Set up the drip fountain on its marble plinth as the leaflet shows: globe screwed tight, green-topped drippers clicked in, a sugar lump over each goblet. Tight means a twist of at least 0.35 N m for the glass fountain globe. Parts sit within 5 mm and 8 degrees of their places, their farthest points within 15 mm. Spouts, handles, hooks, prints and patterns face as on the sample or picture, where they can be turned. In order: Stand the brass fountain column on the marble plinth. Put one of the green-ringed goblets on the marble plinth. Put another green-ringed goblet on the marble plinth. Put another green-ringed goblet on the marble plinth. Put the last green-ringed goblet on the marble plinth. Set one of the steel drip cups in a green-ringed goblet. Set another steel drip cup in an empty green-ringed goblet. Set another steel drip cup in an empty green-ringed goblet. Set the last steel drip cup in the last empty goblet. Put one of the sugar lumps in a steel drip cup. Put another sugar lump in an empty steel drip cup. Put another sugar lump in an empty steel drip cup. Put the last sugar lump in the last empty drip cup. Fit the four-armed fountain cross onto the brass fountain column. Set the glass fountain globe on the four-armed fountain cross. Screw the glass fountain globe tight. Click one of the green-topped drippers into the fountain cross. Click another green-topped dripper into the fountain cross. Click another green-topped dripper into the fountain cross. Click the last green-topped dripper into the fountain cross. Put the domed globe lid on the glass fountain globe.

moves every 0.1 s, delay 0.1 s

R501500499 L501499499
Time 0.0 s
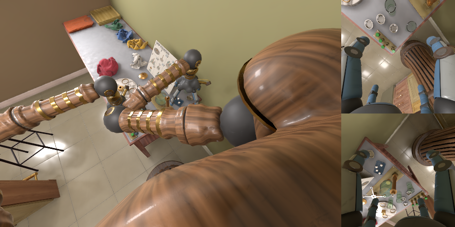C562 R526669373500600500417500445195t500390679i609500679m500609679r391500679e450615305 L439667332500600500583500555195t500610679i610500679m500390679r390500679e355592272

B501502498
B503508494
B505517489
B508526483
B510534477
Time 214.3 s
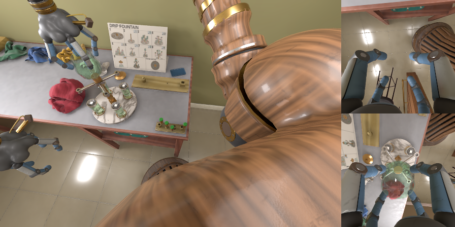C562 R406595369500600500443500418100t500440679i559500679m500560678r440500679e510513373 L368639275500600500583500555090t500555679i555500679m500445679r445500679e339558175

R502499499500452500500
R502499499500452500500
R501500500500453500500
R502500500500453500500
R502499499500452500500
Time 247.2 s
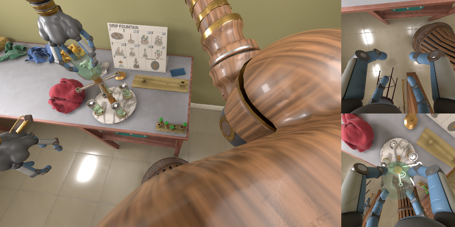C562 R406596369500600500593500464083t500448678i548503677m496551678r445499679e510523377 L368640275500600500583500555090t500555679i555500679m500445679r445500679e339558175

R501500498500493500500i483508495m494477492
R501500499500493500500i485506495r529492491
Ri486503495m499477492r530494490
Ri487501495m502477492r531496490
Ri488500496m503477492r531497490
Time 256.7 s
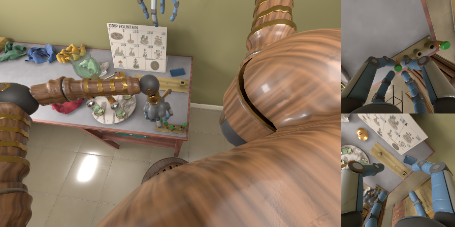C562 R487585437500600500598500480108t500436678i564500679m500564678r436500679e574528380 L486671330509599493599492512035t500528679i527500679m500473679r473500679e383581303

L499510499
hold
hold
L500499498
hold
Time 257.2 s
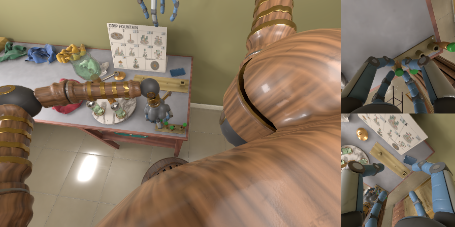C562 R487585437500600500598500480108t500436678i564500679m500564678r436500679e574528380 L486673330509599493599492512035t500527679i527500679m500473679r473500679e383583303

Lt500497500i497500500m500503500r503500500
Lt500495500i495500500m500505500r505500500
Lt500495500
Lt500495500i495500500m500505500r505500500
Lt500495500i495500500m500505500r505500500
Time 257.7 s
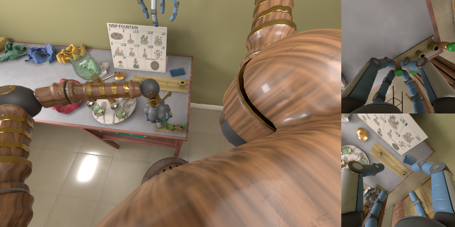C562 R487585437500600500598500480108t500436678i564500679m500564678r436500679e574528380 L486673330509599493599492512025t500522679i522500679m500478679r477500679e383583303

Lt500495500i495500500m500505500r505500500
Lt500495500i494500500m500506500r505500500
Lt500495500i494500500m500506500r506500500
Lt500499499i499500499m500501499r503500499
L500500499t500488493i483500490m500517490r517500490
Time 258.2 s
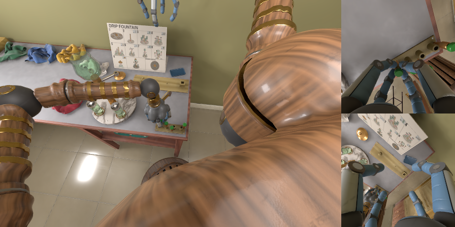C562 R487585437500600500598500480108t500436678i564500679m500564678r436500679e574528380 L486673330509599493599492512016t500517680i518500680m500482680r482500680e383582303

L500499499t500478485i468500477m500532477r531500477
L500492499t500474482i463500472m500537472r536500473
L500483499t500479487i469500479m499531479r529500480
L499474499r528501481
L497467501500501500500t500480488
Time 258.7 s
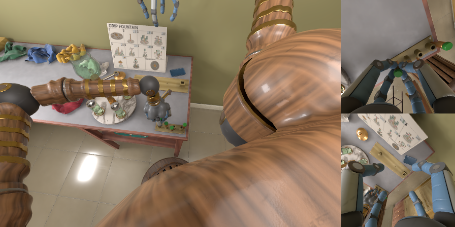C562 R487585437500600500598500480108t500436678i564500679m500564678r436500679e574528380 L486667330509599494599492512012t500515678i517500678m501483678r484499678e382579303

L490463511e495483499
L483464521499502500500t500477485i466499476m499534476r532501477
L476468529499502500500t500474482i462499471m499537471r535501473
L473471534500502500500t500472480i459499467m499541468r539501469
L472473536500502500500
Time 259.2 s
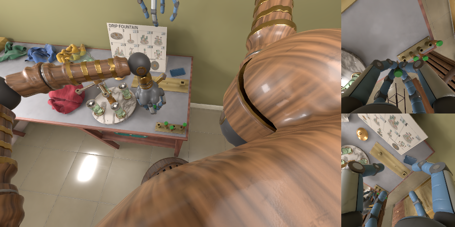C562 R487585437500600500598500480108t500436678i564500679m500564678r436500679e574528380 L476648343509599493599492509012t500515678i516500678m500484678r485500678e377568301

L472475536500502500500
L471475536500502501500
L471475535501503501500
L470474535501503500500
L470474534501502500500
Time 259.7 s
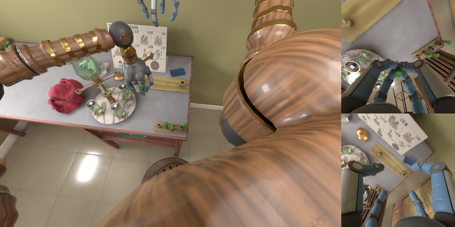C562 R487585437500600500598500480108t500436678i564500679m500564678r436500679e574528380 L460634364509599492600492504012t500515678i516500678m500484678r485500678e376560300

L469473532501502501500
L470472531500503501500
L468472530500503500500
L467471529501502500500
L465471527501502501500
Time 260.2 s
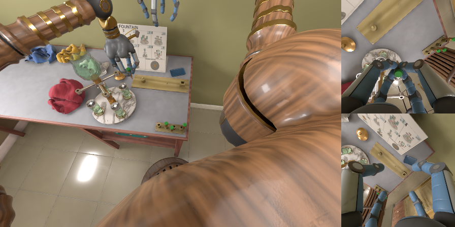C562 R487585437500600500598500480108t500436678i564500679m500564678r436500679e574528380 L443619382509599492600491499012t500515678i516500678m500484678r485500678e378553301

L464470525501503501500
L463471522501503501500
L461471519501502501500
L458472514501502501500
L455474509500503501500
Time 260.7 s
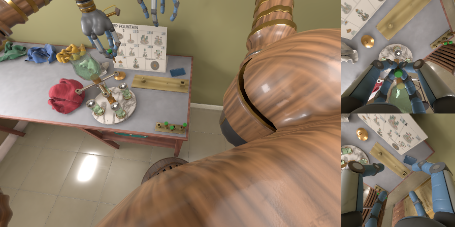C562 R487585437500600500598500480108t500436678i564500679m500564678r436500679e574528380 L421604395508599491599492494012t500515678i516500678m500484678r485500678e381545302

L452479503
L451486497501502500500
L451499489501502500500
L455511482500502501500
L466524482500502501500
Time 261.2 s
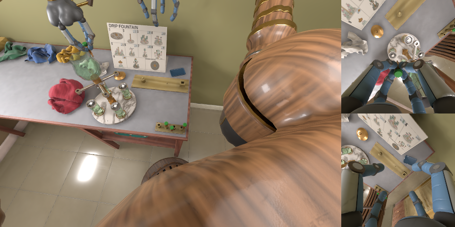C562 R487585436500600500598500480108t500436678i564500679m500564678r436500679e575528380 L395600392507599491599492490012t500515678i516500678m500484678r485500678e373543295

L479531486500502500500
L491528491
L497519496
L500509498500500501500
Lt501473481i459499467r538502470
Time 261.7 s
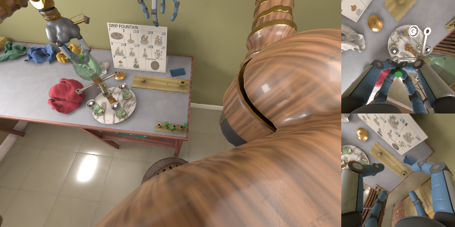C562 R488585437500600500598500480108t500436678i564500679m500564678r436500679e575528380 L389613389507599491599492488012t500515678i516500678m500484678r485500678e367549291

hold
hold
hold
hold
R500499498
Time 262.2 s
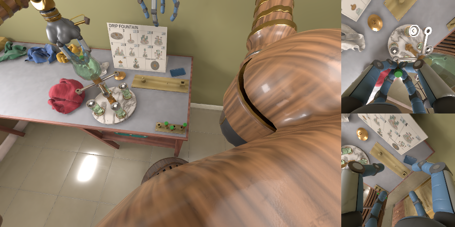C562 R487585437500600500598500480108t500436678i564500679m500564678r436500679e575528380 L389612389507599491599492488012t500515678i516500678m500484678r485500678e367549292

L500499498
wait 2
L499500498501500500500
L500503498503500502500
L500505497504500503500
L500504497
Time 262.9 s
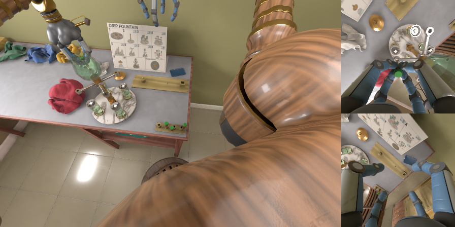C562 R487585436500600500598500480108t500436678i564500679m500564678r436500679e575528380 L389614389504600494599495488012t500515678i516500678m500484678r485500678e365549290

L500504498
L500505499501501500500
L500505499
L500505498
L500505497
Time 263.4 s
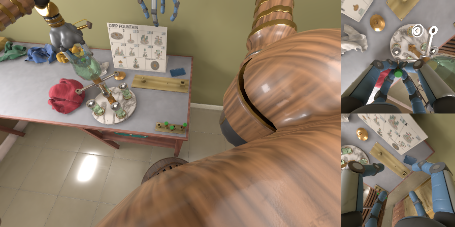C562 R487585437500600500598500480108t500436678i564500679m500564678r436500679e575528380 L389617389503600496599496487012t500515678i516500678m500484678r485500678e365551289

L500504497
L500504498
L500505498
L500505498
L500505498
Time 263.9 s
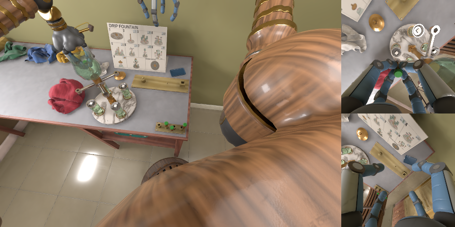C562 R487585437500600500598500480108t500436678i564500679m500564678r436500679e575528380 L389620389504600495599496487012t500515678i516500678m500484678r485500678e364553289

L499504498
L499504497
L500505497
L500505498t501473481i459498467m499541467
L500505498t501473481
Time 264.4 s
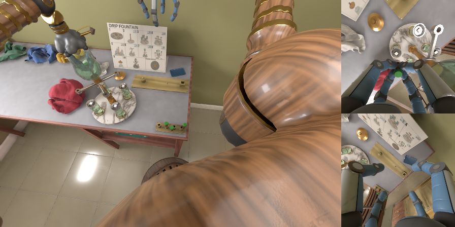C562 R487585437500600500598500480108t500436678i564500679m500564678r436500679e575528380 L389623389504600495599496487012t500515678i516500678m500484678r485500678e364554289

L500505498t501473481
L500505498t501473481
L500506498t501473481
L500508497t501473482
L500510497t501473482
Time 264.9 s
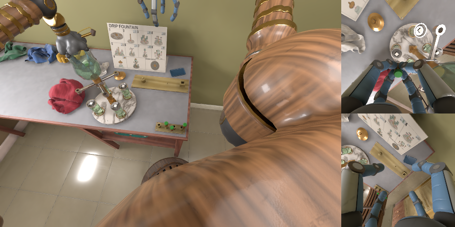C562 R487585437500600500598500480108t500436678i564500679m500564678r436500679e575528380 L389625389503600496599496487012t500515678i516500678m500484678r485500678e364555289

L500499498500500500500t500472480i460500468m500540468r539500469
L501498497
hold
hold
hold
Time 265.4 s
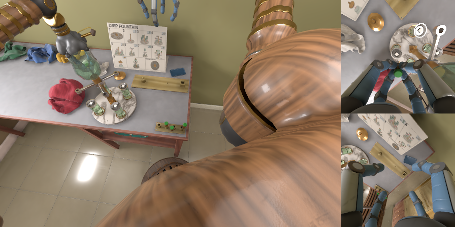C562 R487585437500600500598500480108t500436678i564500679m500564678r436500679e575528380 L389624389503600496599496487012t500515678i516500678m501484678r485499678e364555289

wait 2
L500500497t500482489i474500483m499526483r525501483
L500499497t500497499i495500498m500505498r505500498
Lt500501500i501500500m500499500r499500500
Lt500501500i501500500m500499500r499500500
L500500498t500502499i501500499m500499499r499500499
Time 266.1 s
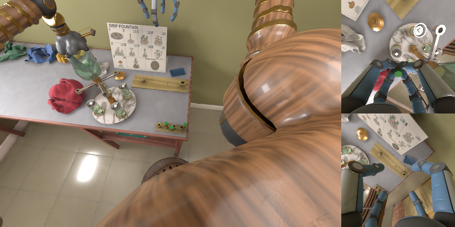C562 R487585437500600500598500480108t500436678i564500679m500564678r436500679e575528380 L389624389503600496599496487016t500517679i519500679m501481679r483499678e364554289

Lt500502499i502500499m500498499r498500499
Lt500508500i507500500m500493500r492500500
L500499498500499500500t500509500i510500500m499490500r489500500
Lt500507501i507500501m499493501r492500501
hold
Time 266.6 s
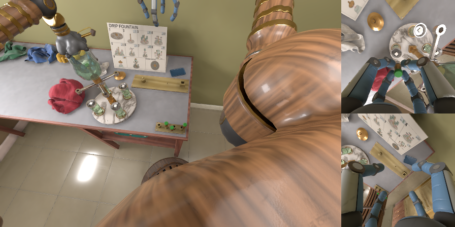C562 R487585437500600500598500480108t500436678i564500679m500564678r436500679e575528380 L389624388503600496599496488034t500526678i527500679m500473678r474499678e364555289

L500497498
L500489498
L500478499
L500464499
L501453497
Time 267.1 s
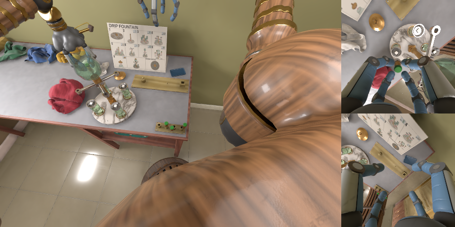C562 R487585437500600500598500480108t500436678i564500679m500564678r436500679e575528380 L389615389503600496599496488035t500527679i528500679m500472679r473499678e364550289

L503447496501500501500
L506447495
L511448492501499500500
L517451489
L526459484500499501500
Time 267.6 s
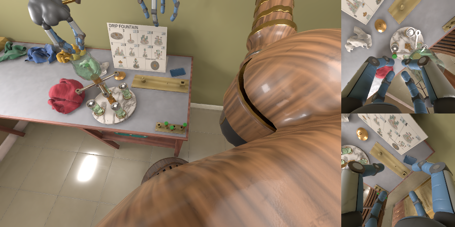C562 R487585437500600500598500480108t500436678i564500679m500564678r436500679e575528380 L394587386503600498599497489035t500527679i528500679m500472679r473499678e366534287

L535470479500499501500
L540483475501499501500
L543496472501499501500
L544507471
L544514471500499500500
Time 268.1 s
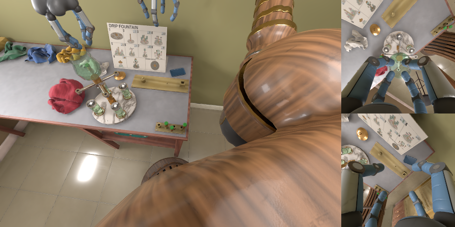C562 R487585437500600500598500480108t500436678i564500679m500564678r436500679e575528380 L416580373500600500600500490035t500527679i528500679m500472679r473499678e365528284

L543519472501499500500
L541522472501499500500
L540524472
L540526472500499500500
L539527473501499500500
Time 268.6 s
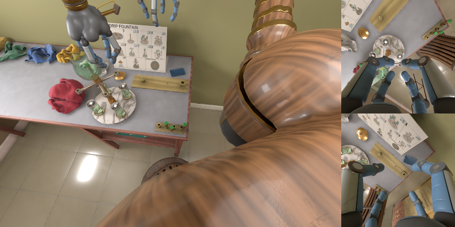C562 R487585437500600500598500480108t500436678i564500679m500564678r436500679e575528380 L439592358498600501600503492035t500527679i528500679m500472679r473499678e366530285

L539527473501499500500
L538527473501499500500
L537527474
L537528474501499500500
L537529474
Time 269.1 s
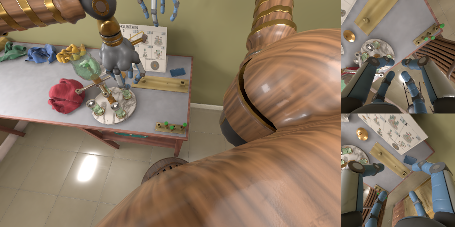C562 R487585437500600500598500480108t500436678i564500679m500564678r436500679e574528380 L460608345496600504600504495035t500527679i528500679m500472679r473499678e372533292

L537529473501499501500e517515520
L537529474
L536530475501500500500
L536530475501499500500
L536530475501499500500
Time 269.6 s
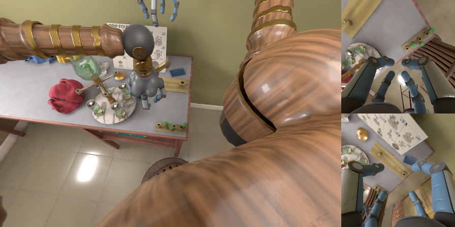C562 R487585437500600500598500480108t500436678i564500679m500564678r436500679e574529380 L480625331494600506600506496035t500527679i528500679m500472679r473499678e384540304

L535531476501499500500
L535533476501499500500
L533534478501500501500
L528534482501500501500
L523533486
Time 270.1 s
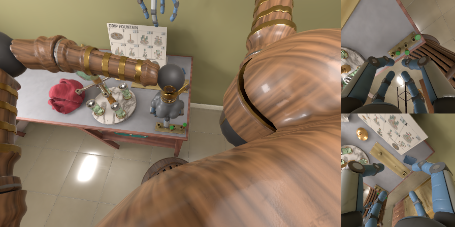C562 R487585437500600500598500480108t500436678i564500679m500564678r436500679e574529380 L499644320492599507600508498035t500527679i528500679m500472679r473499678e403550315

L514526490501500499500
L506518495
L501509497
hold
hold
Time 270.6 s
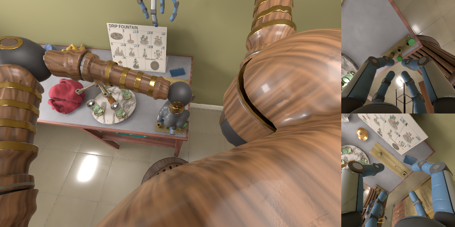C562 R487585437500600500598500480108t500436678i564500679m500564678r436500679e574528380 L503653318492599508600508498035t500527679i528500679m500472679r473499678e408555317

hold
hold
hold
hold
L499509499500499500500
L499521500
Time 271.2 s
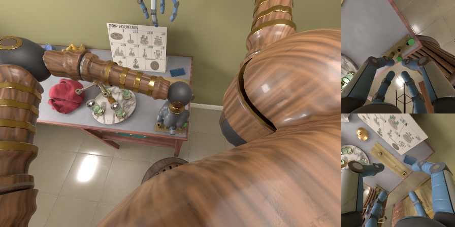C562 R487585437500600500598500480108t500436678i564500679m500564678r436500679e574529380 L503653318493599508600508498035t500527679i528500679m500472679r473499678e408556317

L500528499
L500530499
L500528499501499500500
L500525498
L500518498
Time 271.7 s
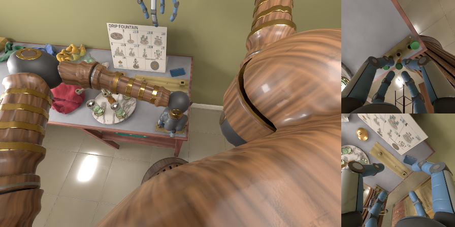C562 R487585437500600500598500480108t500436678i564500679m500564678r436500679e574528380 L503669318492599508600508500035t500527679i528500679m500472679r473499678e410566318

L499512499
L499505499
hold
hold
L500500499t500495500i494500500m500505500r504501500
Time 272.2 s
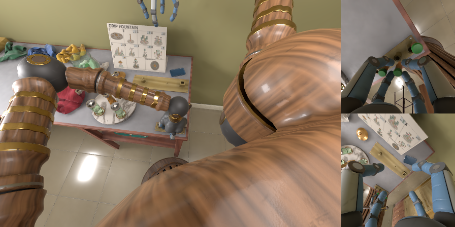C562 R487585437500600500598500480108t500436678i564500679m500564678r436500679e574528380 L503673318492599508600508500035t500527679i528500679m500472679r473499678e411568318

hold
Lt500495500i494500500m500506500r504500500
Lt500495500i494500499m500506499r505500500
Lt500495500i494500499m500506499
Lt500495500i494500500m500506500r505500500
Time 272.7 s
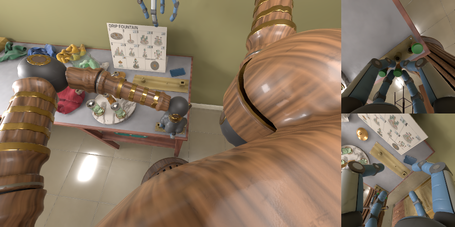C562 R487585437500600500598500480108t500436678i564500679m500564678r436500679e574529380 L503674318492599508600508500020t500519679i519500679m500480679r478500679e411568318

Lt500495500i495500500r505500500
Lt500500499i495500500m500499500r505500500
Lt500494497i492500496m500508496r507500497
L500499498t500483489i476500484m500525484r523500485
L500492498t500473482i463500471m500539472r536500472
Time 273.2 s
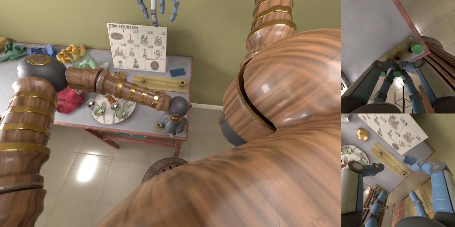C562 R487585437500600500598500480108t500436678i564500679m500564678r436500679e574529380 L503673318492599508600508500014t500516678i515500679m500483679r482500679e411568318

L499484499t500471479i459500466m500542467r540500467
L499476499t500472480i460500468m500541468r540500469
L499469499500501500500i461500468r539500469
L494462500
L488457503500501500500
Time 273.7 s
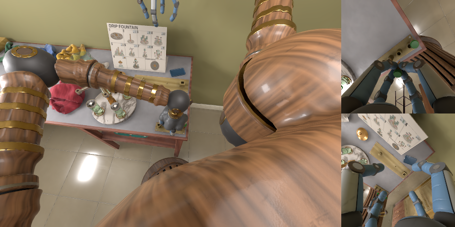C562 R487585437500600500598500480108t500436678i564500679m500564678r436500679e574529380 L501659318493599508600508499012t500515678i514500678m500484678r483500678e407559317

L479458506
L473460508500501500500
L468464510499502500500e466480482
L464467511499502501500e465483480
L461470512500501501500
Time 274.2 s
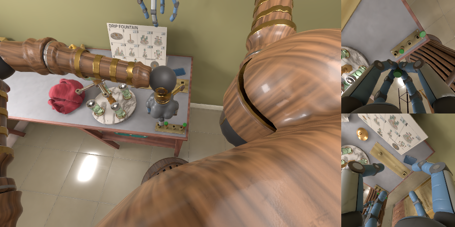C562 R487585437500600500598500480108t500436678i564500679m500564678r436500679e574529380 L486638324493599508600507496012t500515678i514500678m500484678r483500678e391545308

L461472512500501500500
L460474512500502500500
L459475513500502501500
L458476513500502501500
L458477513
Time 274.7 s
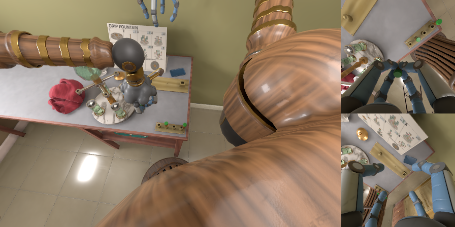C562 R487586437500600500598500480108t500436678i564500679m500564678r436500679e574529380 L464624332493599508599507492012t500515678i514500678m500484678r483500678e372537293

L457478513500501501500
L457478513500502501500
L457479513500502500500
L456482514500501500500
L456484514500501501500
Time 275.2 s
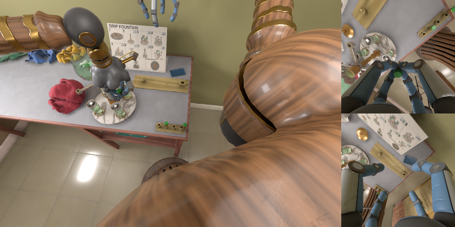C562 R487586437500600500598500480108t500436678i564500679m500564678r436500679e575529380 L440612340494599508599507489012t500515678i514500678m500484678r483500678e358532277

L456487513500501501500
L461494512
L468501510501501500500
L480508506t500473481m499540468
L491511501
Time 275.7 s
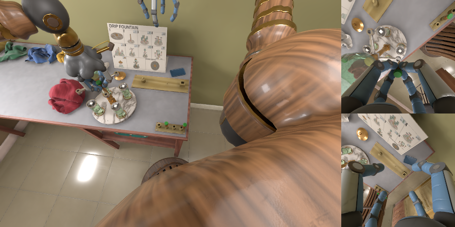C562 R487586437500600500598500480108t500436678i564500679m500564678r436500679e575529380 L422611347494599509599507488012t500515678i514500678m500484678r483500678e351534268

L498507499500501501500
hold
hold
L499500498
L499500498
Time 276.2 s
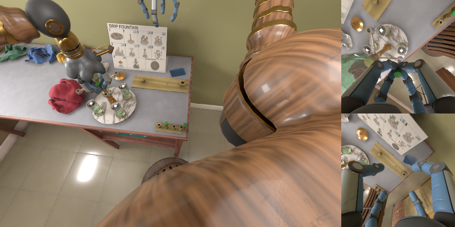C562 R487586437500600500598500480108t500436678i564500679m500564678r436500679e575529380 L421613347493599509599508487012t500515678i514500678m500484678r483500678e351535268

hold
hold
Lt500473482m498540469r540500468
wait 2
L500500498
L500503498499499500500
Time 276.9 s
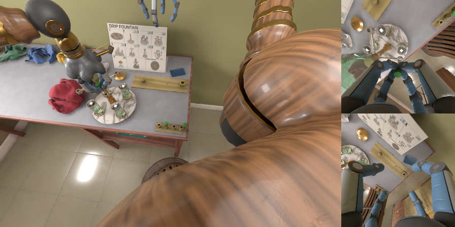C562 R487586437500600500598500480108t500436678i564500679m500564678r436500679e575529380 L421613347493599509599508487012t500515678i514500678m500484678r483500678e351535268

L500505498498500500500
L500505498498500499500
L500505498
L499505498500500500500
L499505498
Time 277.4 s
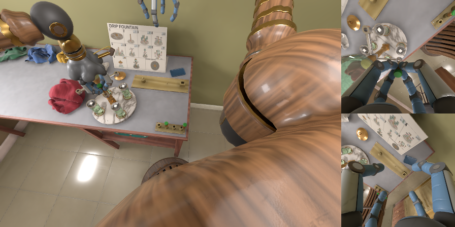C562 R487586437500600500598500480108t500436678i564500679m500564678r436500679e575529380 L421616347494600506599507487012t500515678i514500678m500484678r483500678e351537269

L500505498
L500505498
L500504498
L500504499
L500505499
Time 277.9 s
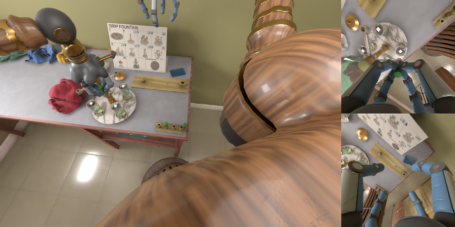C562 R487586437500600500598500480108t500436678i564500679m500564678r436500679e575529380 L421619347494600506599507487012t500515678i514500678m500484678r483500678e351538270

L500505499
L500505499
L500505499
L500505499
L500504499
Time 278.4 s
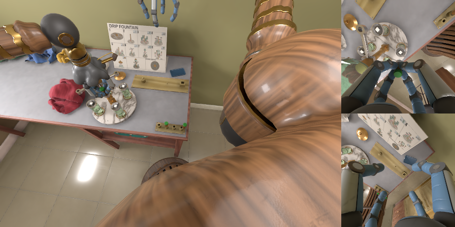C562 R487586437500600500598500480108t500436678i564500679m500564678r436500679e575529380 L421622347494600506599507487012t500515678i514500678m500484678r483500678e351540270

L500504499
L500505499
L500505498
L500505498
L500507499
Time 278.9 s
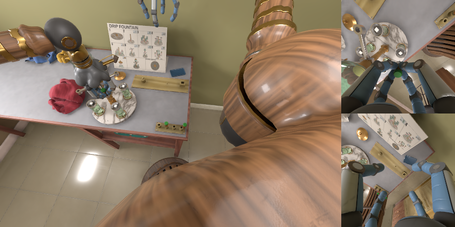C562 R487586437500600500598500480108t500436678i564500679m500564678r436500679e575529380 L421625347494600506599507487012t500515678i514500678m500484678r483500678e351541271

L499509499
L499499499
L498498500t500472480m500540468r539500469
hold
hold
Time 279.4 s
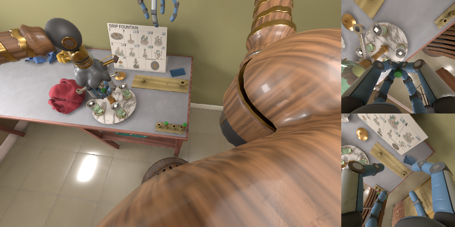C562 R487586437500600499598500480108t500436678i564500679m500564678r436500679e575529380 L421625347494600506599507487012t500515678i514500678m500484678r483500678e351541271

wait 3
Lt500480487i471500479m500530480r529500480
Lt500494497i491500495m500510495r509500495
Lt500501500i501500500m500499500r499500500
Lt500501500i501500500m500499500r499500500
Lt500502499i501500499m500499499r499500499
